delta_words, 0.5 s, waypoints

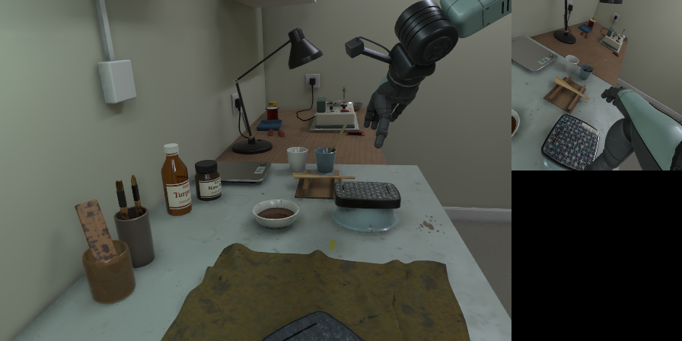R 234 195 737, -20 98 6, 18 -3 98, 96, tips 14 -27 114, 21 121 114, 5 121 116, -12 122 112, -28 118 91. Camera 384, -2 33 94, 100 6 0

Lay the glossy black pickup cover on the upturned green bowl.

R right 1 up 3 away 1t501499500i500501499m500500500r500501500l500500500
